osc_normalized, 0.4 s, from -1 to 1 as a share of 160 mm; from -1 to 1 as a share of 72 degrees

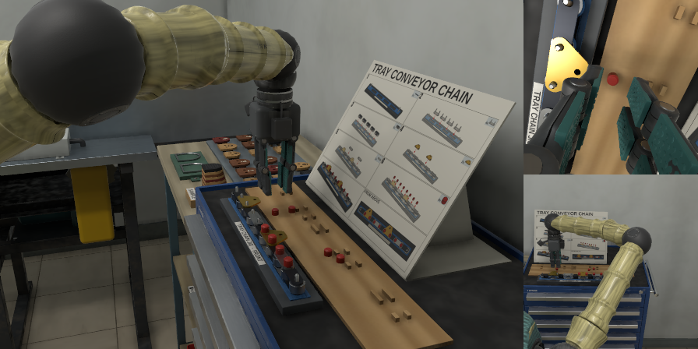R 745 -18 1037, 0 0 -100, 99 12 0, 26. Camera 569 -935 1400, 15 92 -35, 99 -17 -1

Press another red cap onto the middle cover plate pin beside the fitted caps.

[0.007, 0.020, -0.016, 0.000, 0.000, 0.000, 0.53]
